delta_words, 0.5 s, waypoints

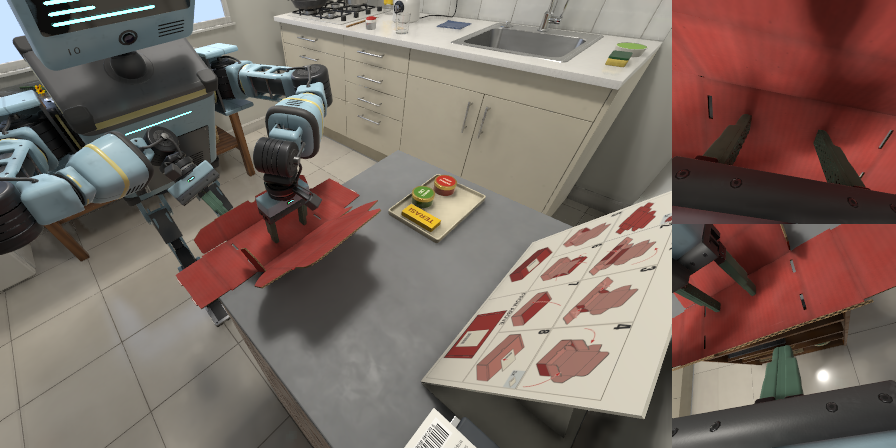R -307 490 557, 59 74 -32, -70 26 -67, 0. L -144 517 521, -6 100 6, -73 0 -69, 75. Base. Camera 532, -4 70 72, 100 5 0

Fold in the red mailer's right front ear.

R left 24 down 1 near 30 tipaway 11 ccw 5 L left 1 down 13 away 2 tipaway 1 cw 1 tipleft 1 open 1 B500500500
